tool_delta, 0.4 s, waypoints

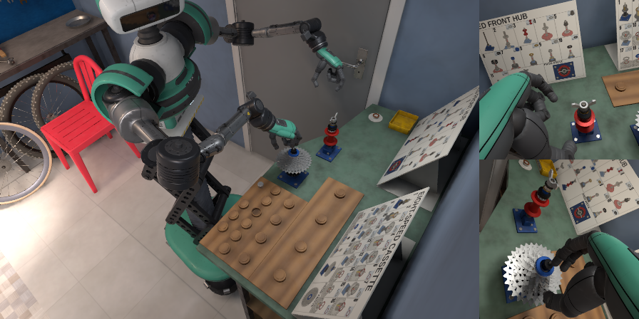R 70 802 780, 1 100 1, 99 -1 17, 37, tips 15 21 125, 24 72 125, 6 73 125, -10 41 66, -22 40 59. L 243 724 977, -19 90 -38, -89 1 46, 40, tips 15 -9 117, 15 -85 118, 6 -43 75, -9 -40 66, -21 -39 60. Base. Camera 995, -8 74 67, 99 10 0

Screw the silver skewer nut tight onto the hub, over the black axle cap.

R492465504500501447500t500500500i500500500m500499500r500500500l500500500 L500500500500500500499t500499500i500500500m500500500r500500499l500500500
